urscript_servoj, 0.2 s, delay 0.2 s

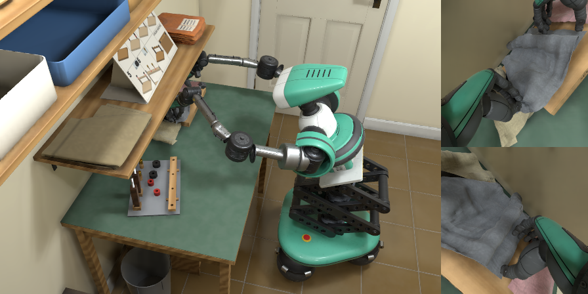R joints 129 26 -85 53 84 -64 13, 821 -162 57, 4 1 -100, 96 26 4, 65, tips 15 7 125, 21 87 126, 4 87 125, -12 88 122, -28 90 109. L joints 132 21 -88 64 81 -66 26, 773 42 72, 4 0 -100, -94 35 -4, 0, tips 16 -41 123, 22 -52 125, 4 -50 124, -12 -47 122, -28 -49 109. Torso joints 18. Base. Camera 196 1478 1286, 18 -72 -67, -97 -25 0
servoj([2.2529, 0.4593, -1.4897, 0.9167, 1.4595, -1.1159, 0.2204]) # right
rq_move(82) # right
set_thumb([0.015, 0.007, 0.125]) # right
set_index([0.021, 0.087, 0.126]) # right
set_middle([0.004, 0.087, 0.125]) # right
set_ring([-0.012, 0.088, 0.122]) # right
set_little([-0.028, 0.090, 0.109]) # right
servoj([2.3115, 0.3611, -1.5309, 1.1172, 1.4182, -1.1501, 0.4508]) # left
rq_move(255) # left
set_thumb([0.016, -0.041, 0.123]) # left
set_index([0.022, -0.052, 0.125]) # left
set_middle([0.004, -0.050, 0.124]) # left
set_ring([-0.012, -0.047, 0.122]) # left
set_little([-0.028, -0.049, 0.109]) # left
set_torso([0.018])
set_base([0.000, 0.000, 0.0000])

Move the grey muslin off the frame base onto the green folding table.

servoj([2.2448, 0.4642, -1.4909, 0.9269, 1.4516, -1.1063, 0.2267]) # right
rq_move(81) # right
set_ring([-0.012, 0.087, 0.122]) # right
set_thumb([0.018, -0.057, 0.116]) # left
set_index([0.020, -0.040, 0.120]) # left
set_middle([0.005, -0.047, 0.122]) # left
set_little([-0.027, -0.049, 0.109]) # left
set_base([0.000, 0.000, -0.0001])
